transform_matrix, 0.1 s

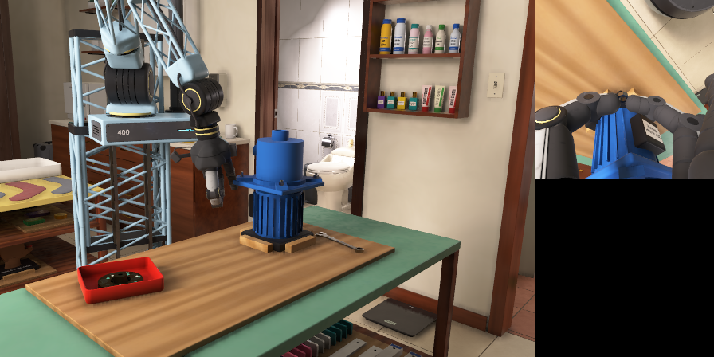R 562 85 914, -2 19 -98, -85 51 12, 6, tips 0 -18 158, 30 108 169, 0 11 160, -30 112 167. Base. Camera 1687 -441 1240, -84 50 -21, 51 86 2
matrix: -0.526 -0.850 -0.024 0.562 -0.838 0.513 0.186 0.085 -0.146 0.118 -0.982 0.914; gripper: 0.006; thumb: 0.000 -0.018 0.158; index: 0.030 0.108 0.169; middle: 0.000 0.011 0.160; ring: -0.030 0.112 0.167
base: 0.000 0.000 0.000

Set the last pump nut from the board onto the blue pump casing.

matrix: -0.382 -0.922 -0.058 0.574 -0.911 0.366 0.189 0.091 -0.153 0.125 -0.980 0.964; gripper: 0.000; thumb: 0.000 -0.014 0.156; index: 0.030 0.107 0.170; middle: 0.000 0.007 0.158; ring: -0.030 0.111 0.168
